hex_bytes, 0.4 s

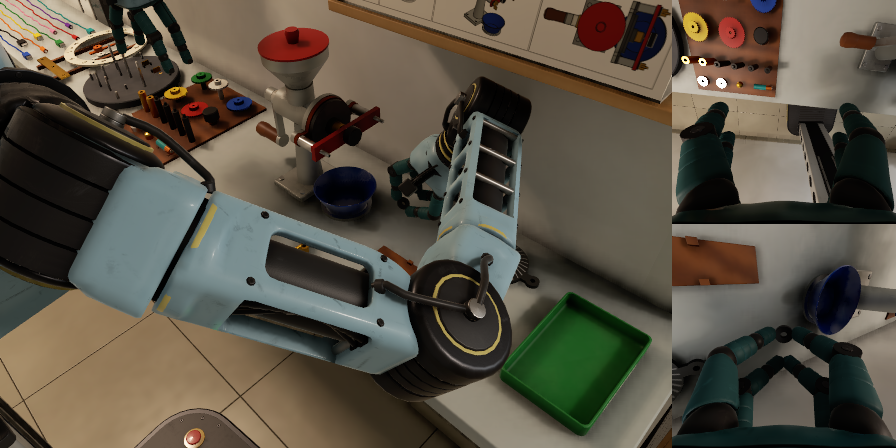R 74 533 612, -35 86 38, -59 -51 62, 15, tips 19 -16 130, 19 15 131, -19 5 131, -19 -7 130. L -334 373 831, 0 100 0, 76 0 -65, 112, tips 19 66 131, 19 -66 131, -19 -66 131, -19 66 131. Base. Camera 595, -6 69 72, 100 8 0

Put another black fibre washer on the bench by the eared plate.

8906EB87AB977F57F7FFE800800800800800800800800800800800800800800800800800800000800800800800800800800800800800800800800800800
